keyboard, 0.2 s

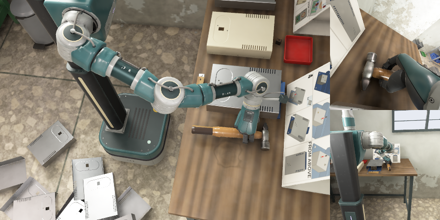R 180 1226 480, 9 100 -3, -37 1 -93, 21, tips 15 31 124, 24 65 125, 6 69 125, -10 43 56, -22 42 51. Base. Camera 1244, -11 89 44, 99 12 0

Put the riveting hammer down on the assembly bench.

> x13 thumb -3 -17 5 index 2 11 3 middle 0 7 2
